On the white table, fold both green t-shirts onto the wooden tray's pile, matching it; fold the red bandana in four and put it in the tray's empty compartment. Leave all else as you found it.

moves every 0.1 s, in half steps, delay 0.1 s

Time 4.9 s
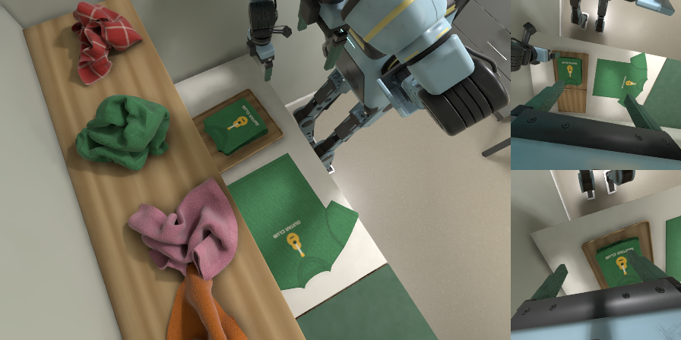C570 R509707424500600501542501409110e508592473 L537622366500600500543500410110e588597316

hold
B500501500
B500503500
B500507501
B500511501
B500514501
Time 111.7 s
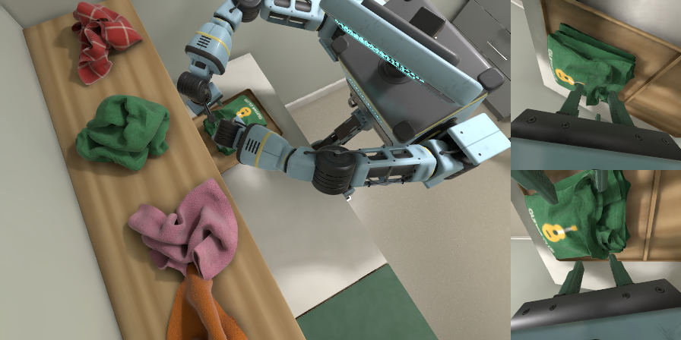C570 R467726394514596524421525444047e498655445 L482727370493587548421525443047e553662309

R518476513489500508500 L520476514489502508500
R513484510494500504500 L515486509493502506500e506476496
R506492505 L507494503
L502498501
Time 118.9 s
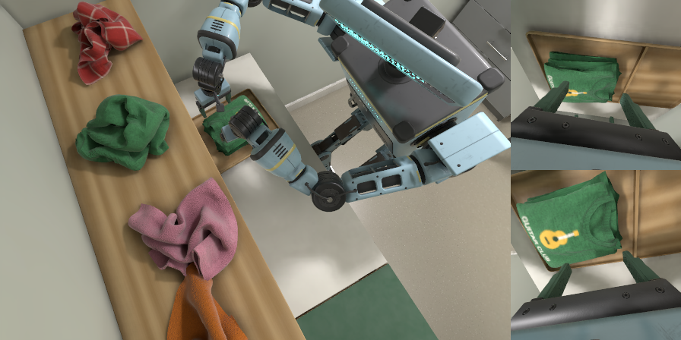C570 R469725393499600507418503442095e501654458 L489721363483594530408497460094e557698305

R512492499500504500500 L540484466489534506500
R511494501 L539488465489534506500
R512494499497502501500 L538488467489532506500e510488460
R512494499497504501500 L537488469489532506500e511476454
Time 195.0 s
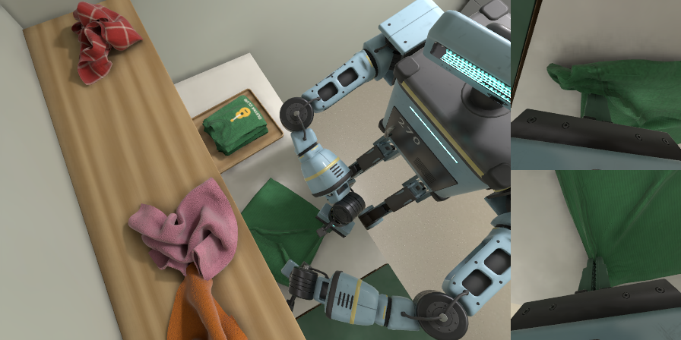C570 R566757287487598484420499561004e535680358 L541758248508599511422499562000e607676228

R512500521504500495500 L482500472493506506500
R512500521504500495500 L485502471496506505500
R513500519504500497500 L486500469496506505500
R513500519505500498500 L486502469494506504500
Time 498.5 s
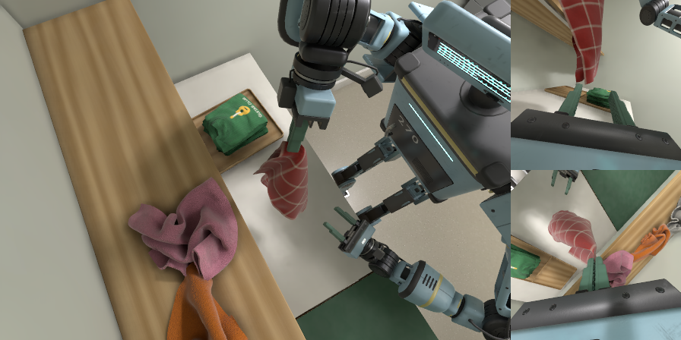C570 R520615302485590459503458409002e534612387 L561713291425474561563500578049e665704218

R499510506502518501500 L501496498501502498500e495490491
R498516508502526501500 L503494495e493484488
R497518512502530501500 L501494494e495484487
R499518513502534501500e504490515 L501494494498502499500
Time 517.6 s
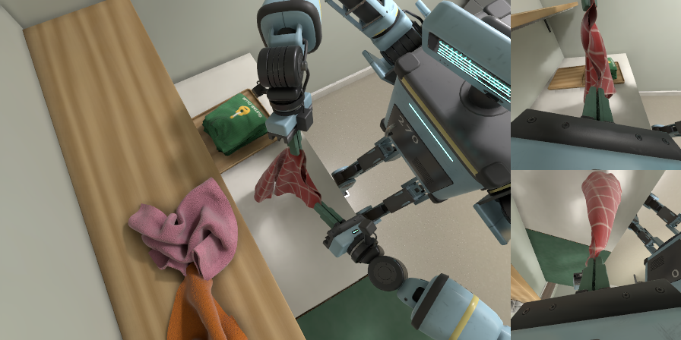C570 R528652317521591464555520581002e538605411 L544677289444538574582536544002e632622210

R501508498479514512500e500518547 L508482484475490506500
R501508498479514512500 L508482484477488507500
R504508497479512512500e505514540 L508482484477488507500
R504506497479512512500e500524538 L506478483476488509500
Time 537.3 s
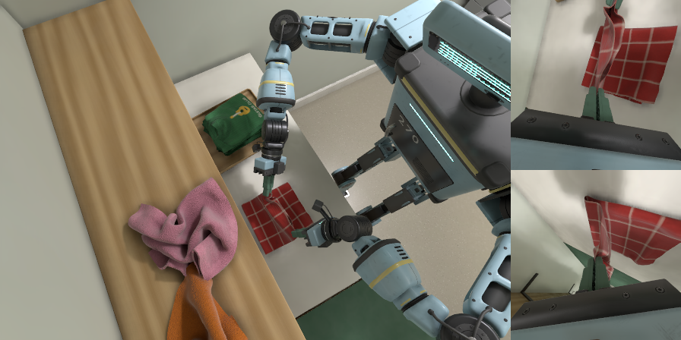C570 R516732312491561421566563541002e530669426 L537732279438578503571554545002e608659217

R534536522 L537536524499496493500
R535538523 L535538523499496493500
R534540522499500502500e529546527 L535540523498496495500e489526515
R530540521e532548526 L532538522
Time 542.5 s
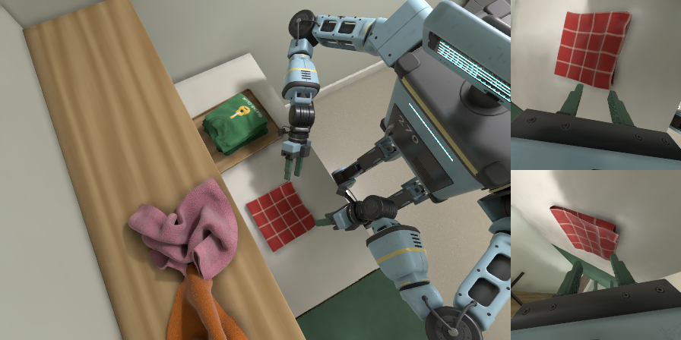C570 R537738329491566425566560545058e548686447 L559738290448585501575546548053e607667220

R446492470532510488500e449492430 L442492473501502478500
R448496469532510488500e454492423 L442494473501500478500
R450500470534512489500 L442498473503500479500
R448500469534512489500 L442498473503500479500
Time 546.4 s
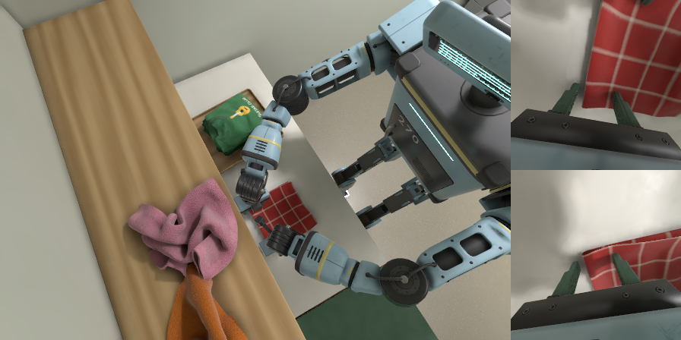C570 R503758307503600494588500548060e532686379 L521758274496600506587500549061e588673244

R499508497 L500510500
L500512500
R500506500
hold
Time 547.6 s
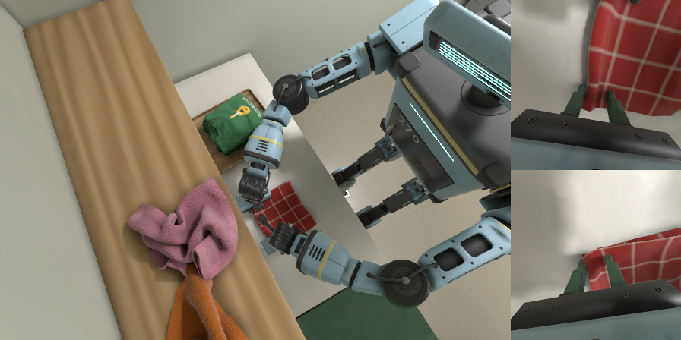C570 R505759308504600494587500548034e532686380 L523758275497600506588500548034e589673243

R510508507 L511508505500500500491
R510508507500500500491 L511508505500500500491
R512508508 L512508503500500500491
R510508507500500500492 L512508503500500500491
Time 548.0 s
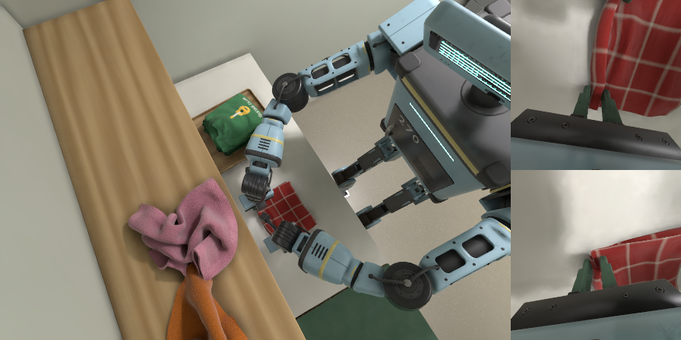C570 R507759309504600494587500549017e532687382 L525758277497600506588500548017e589672242

L508508502500500500493
R502508505500500500495
L503508499500500500494
L503508499500500500494
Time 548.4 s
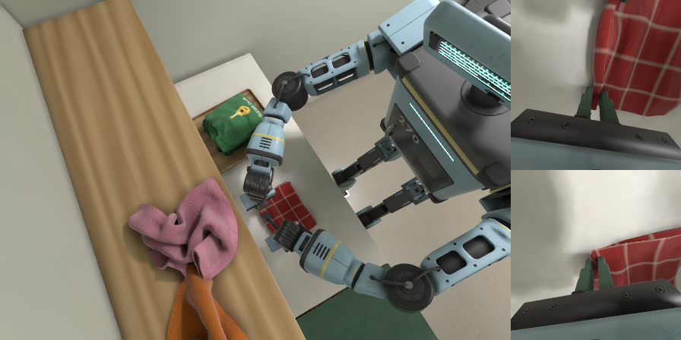C570 R508759310503600494587500549010e532687384 L526758277496600506588500548013e590672241

R501508503500500500495 L504508497500500500494
R501508503501500498495 L502508496501500498494
L502508496499498497494
hold
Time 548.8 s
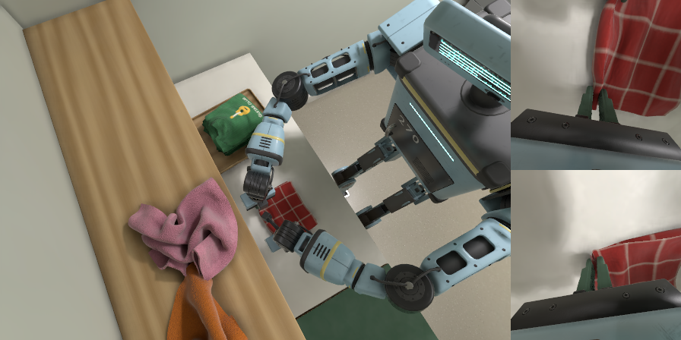C570 R508759310504600493587500549007e532687384 L526758277496600507588500548012e590672241

R501506503
L503506499
hold
L502506496500500500500
hold
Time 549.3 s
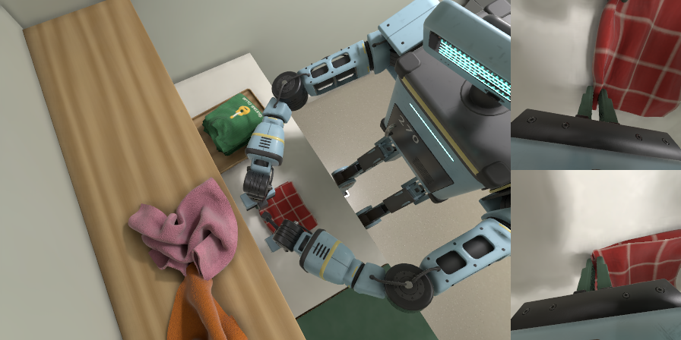C570 R508759310504600494587500549006e532687384 L526758277496600506587500549012e590672241

hold
R499502502 L503502499
R499496502 L503496499
R501486503 L501488498
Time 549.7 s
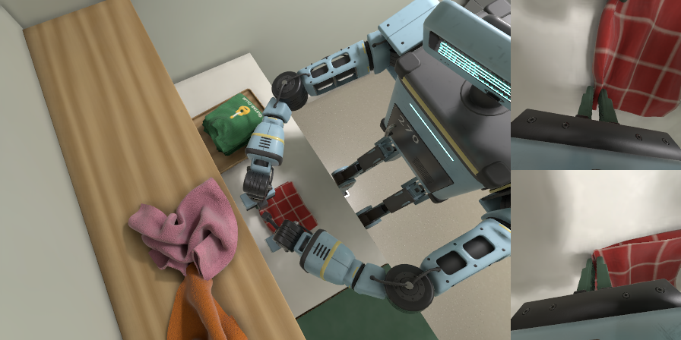C570 R508758310504600494587500549006e532687384 L526758277496600506587500549012e590672241

R501476503 L501478498
R499470502 L501470498
R500466500 L501466498
R500462500 L500462500
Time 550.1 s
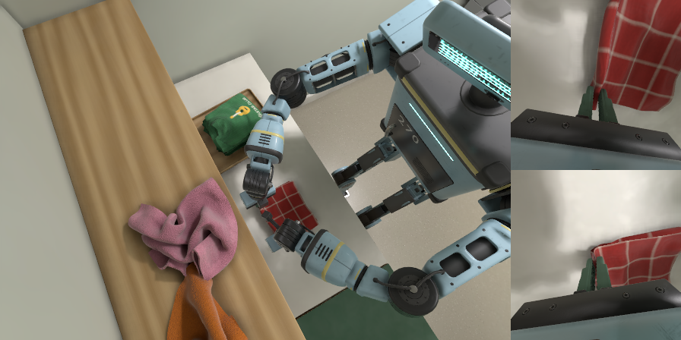C570 R508753310504600494587500548006e531685385 L526753277496600506587500549011e590669239

R500460500 L500460500
R500462500 L500460500
R500466500 L500466500
R500474500 L502474501
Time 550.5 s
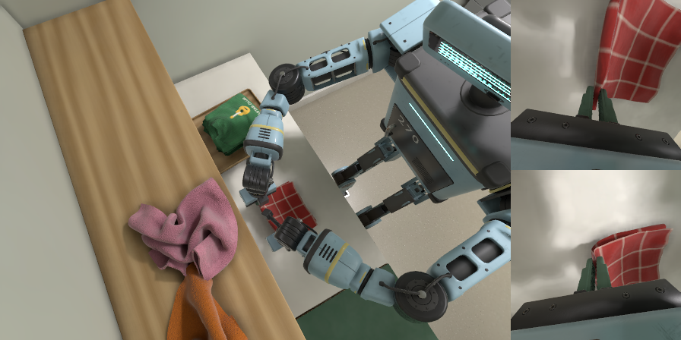C570 R508745310504600494587500549006e529682386 L526744277496600506587500549011e591664237

R500482500 L500482500
R500492500500500500490 L500492500
R500498500
hold
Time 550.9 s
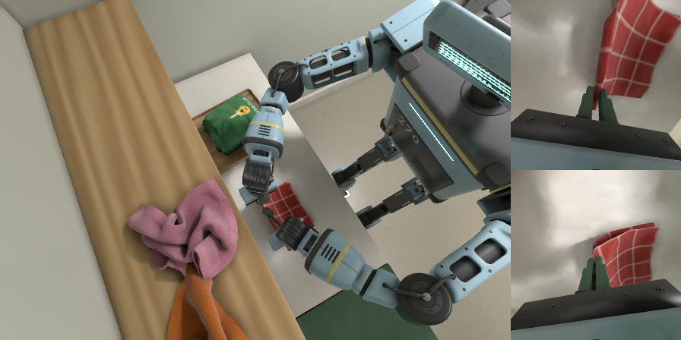C570 R508741310504600494587500548003e528680387 L526741277496600506587500549011e591662236

hold
hold
L500500500
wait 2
R498490499498500504500 L498492499499502502500
R498480499497500505500 L498484499497502505500
R495468497496500509500 L496472498494500508500
R495464496495500511500 L496466498493500510500
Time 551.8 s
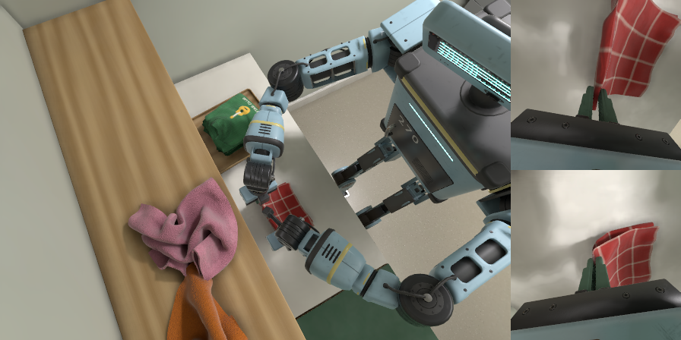C570 R508739310502600493587502549003e528679388 L526739277495600505588502548011e591661235

R493462497493500510500 L495464497493500510500
R493466497493500510500 L493466497495498511500
R493466497492498512500 L493468497495498511500
R494468495494498513500 L494468495492500512500
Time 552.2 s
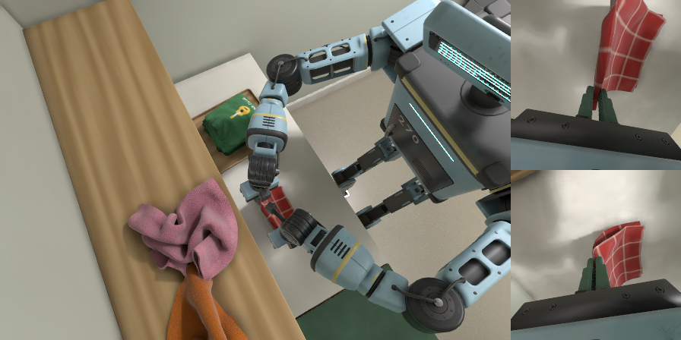C570 R506732309494599488587511548003e527676391 L525732276487599501587511549011e592655233

R494472495494500513500 L494472495492500512500
R494478495495500511500 L495478496495500511500
R493484497494500508500 L497484496496500509500
R495488497495498506500 L496488498
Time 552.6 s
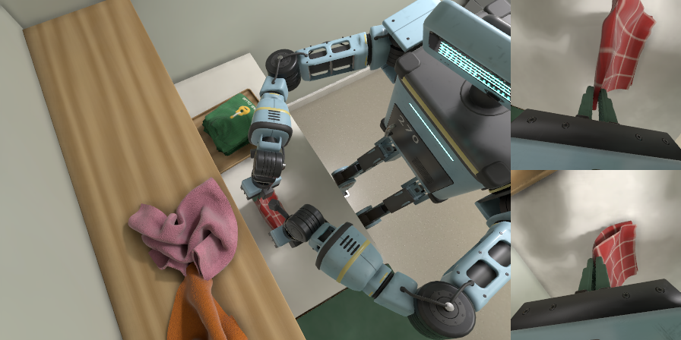C570 R505726308485598484585521548003e526674393 L523726276478598496585521548011e593651232

L496494498496500503500
L498498499
hold
hold
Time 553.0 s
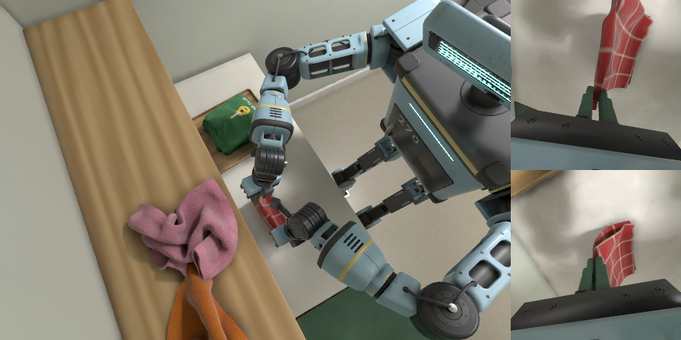C570 R504724308482597481584525548003e526674394 L523724275475597494584525548011e593650232

hold
hold
hold
hold
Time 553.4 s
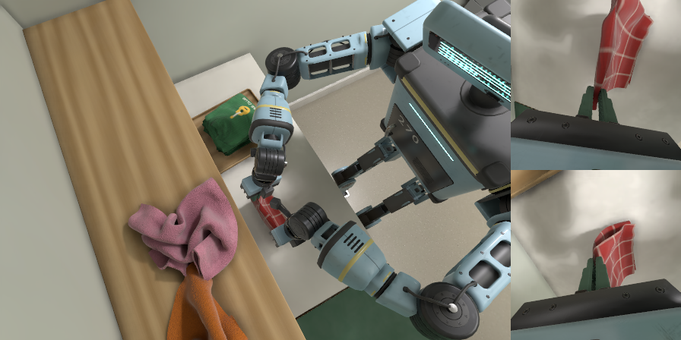C570 R504724308482597481584525548003e526674394 L523724275475597494584525548011e593650232

hold
hold
R498492499498500504500 L498492499501498503500
R495482497497500507500 L497482496499496506500
R492470494495500511500 L494472495495498511500
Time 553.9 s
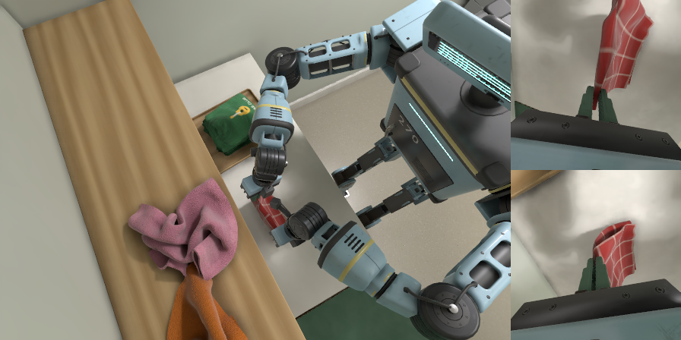C570 R504723307481596481584526548003e526673394 L522723275474596494584526549011e593650231

R490464493491500514500 L492466494491498514500e504470497
R488464492491498515500 L490464493491498515500
R486468493491498515500 L488468492491500515500
R485470491491500515500 L487472490491500515500
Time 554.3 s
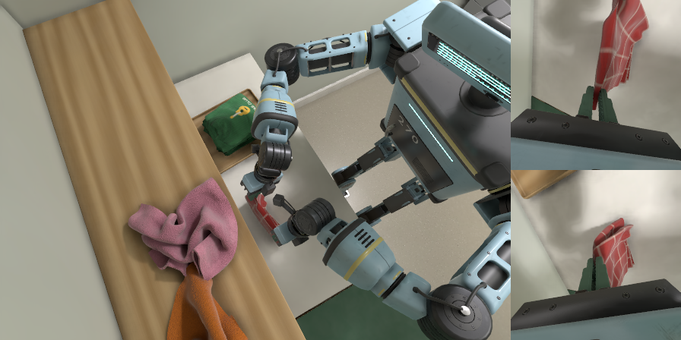C570 R502716306472593475580537547003e525671396 L521716274464593488580537548011e594645230

R485476491491500515500 L487476490490498517500
R485478491490498517500e498490508 L487480490490498517500
R485480491490498517500 L486482491491498515500
R483482490491500515500 L485482491491498515500
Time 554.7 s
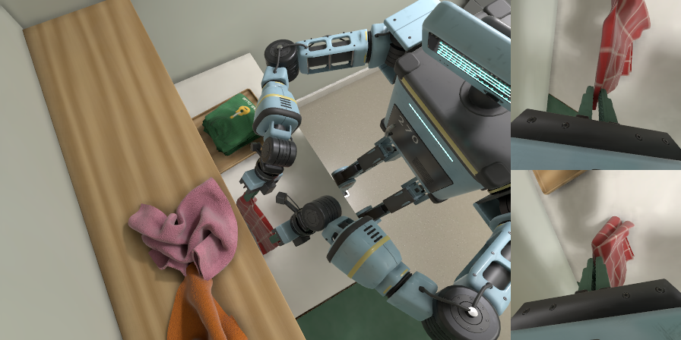C570 R498710304461586468574550545003e525670398 L518711272453586481574550545011e595642230

R481486489491500515500 L484484488489498515500
R480486486490498517500 L483486485489498515500
R480488486491498515500 L484488488491498515500
R480490486491498515500 L482490487491498515500
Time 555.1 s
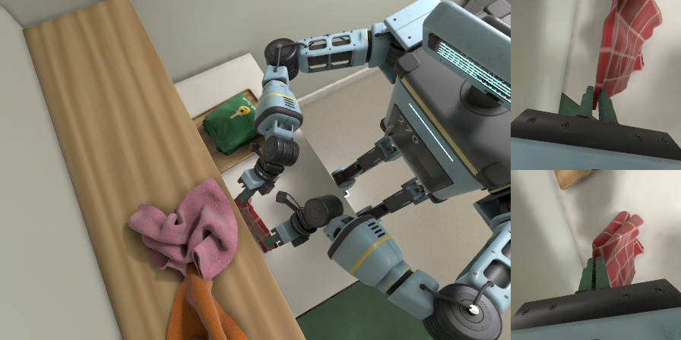C570 R495708301453580463568560542003e525670399 L514708270446580475568560542011e595640231

R478490485491500515500 L481492484491498515500
R476494484490500517500 L479496484491498515500
R475496484490498517500 L476498484491500515500
R473498483491498515500 L475498484491500515500
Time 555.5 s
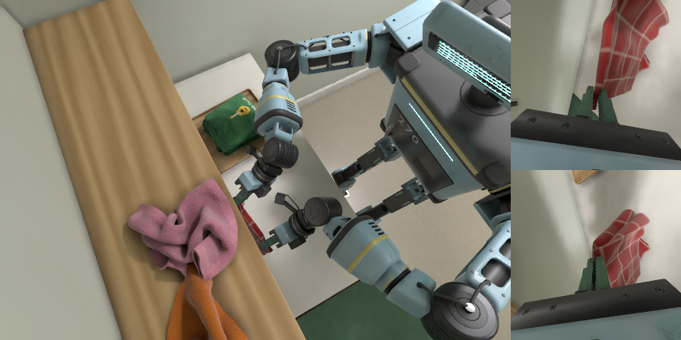C570 R490706298443570456559571537003e525671399 L510706266436570468559571538011e594641231

R469498481491498515500e502506496 L473498483491498515500
R467500480490500517500e501506494 L470498479488498516500
R466500482488500516500 L468500478489498515500e490508511
R466500482490500513500 L470502479491498514500e490508511
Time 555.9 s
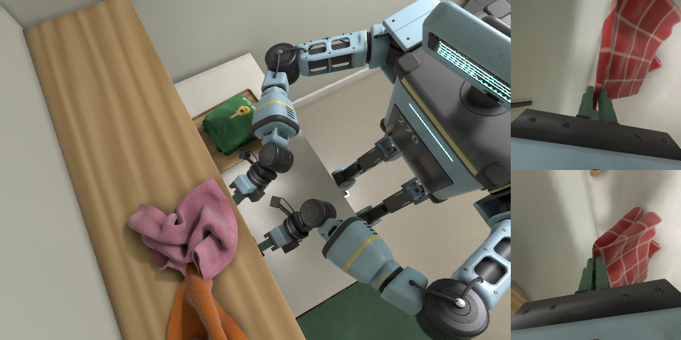C570 R483705294436559451550580532003e526673398 L503705262429560463550580533011e593643232

R468498483492498512500 L471498482491500514500
R476500486495498511500 L478502485493500510500
R481498489496500509500 L484500488495500506500
L492500494
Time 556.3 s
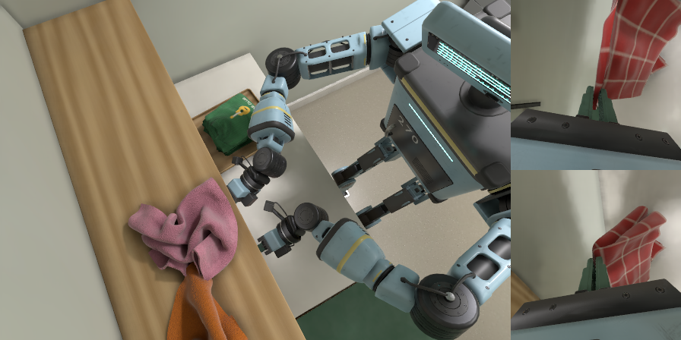C570 R477705290433551447543586529003e526676396 L498705259424551459543586528011e591645234

L497500496499498502500
hold
L500500500500500500500
hold
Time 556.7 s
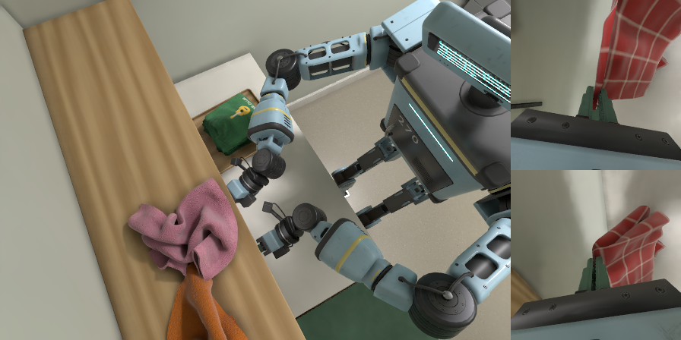C570 R476705290432550447542586528003e526676395 L497705258424550459542587528011e591646235

hold
hold
hold
hold
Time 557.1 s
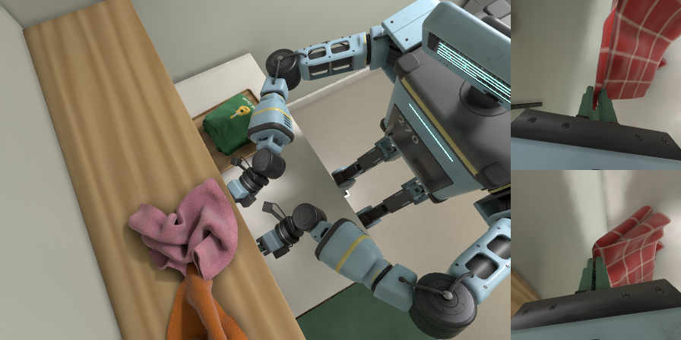C570 R476705290432550447542586528003e526676395 L497705258424550459542586528011e591646235

hold
hold
hold
hold
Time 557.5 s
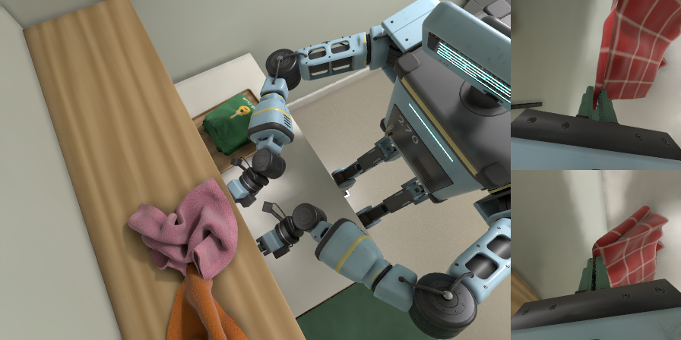C570 R476705290432550447542586528003e526676395 L497705258424550459542586528011e591646235

hold
hold
L502500501500500500540
L502500501500500500540
L501500498500500500540
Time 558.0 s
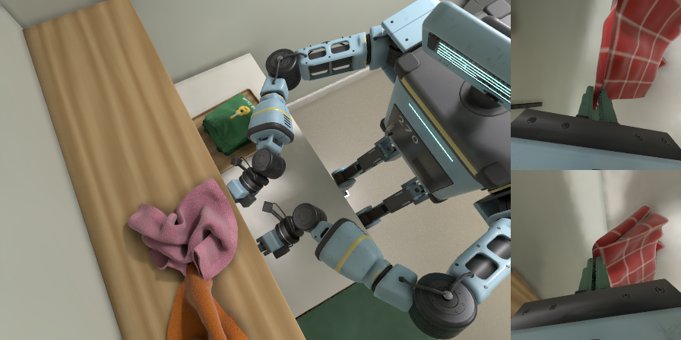C570 R476705290432550447542586528003e526676395 L497705259424550459542586528011e591646235

R500500500 L500500500500500500540
L500500500500500500536
hold
hold
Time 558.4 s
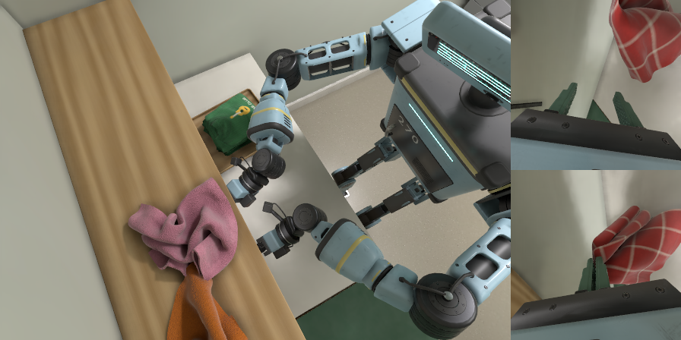C570 R476705290432550447542586528003e526676395 L497705258424550459542586528074e591646235

hold
hold
hold
hold
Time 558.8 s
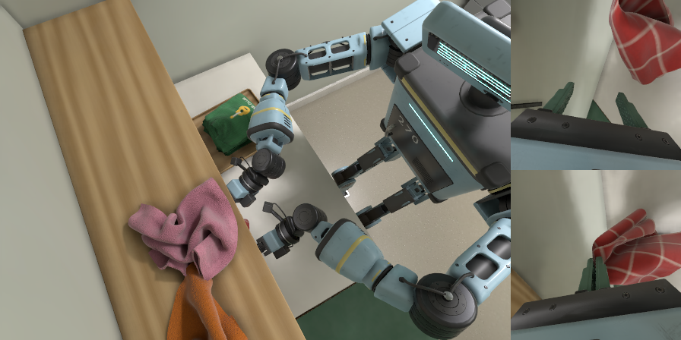C570 R476705290432550447542586528003e526676395 L497705258424550459542586528078e591646235

hold
hold
R519492511504500497500 L519492498503504499500
R542482524511500496500 L542482495504508500500
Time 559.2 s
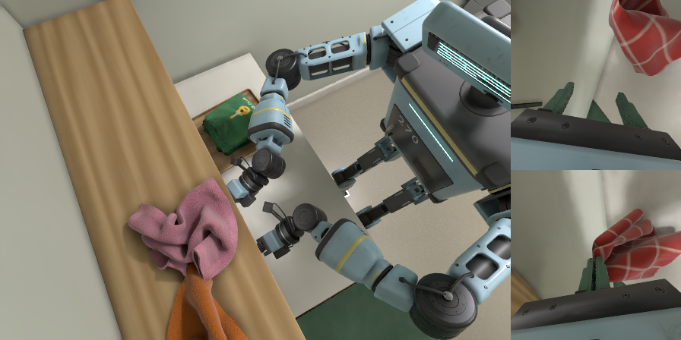C570 R477705290432551447542586528003e526676395 L497705258424550459542586528078e591646235

R559472534516500494500e492472523 L561474493508512502500
R569470541521500492500e491464520 L570474493511516501500
R570466544525498490500e492460516 L572478492512520499500
R568464543527496489500e492456512 L567484494514522498500
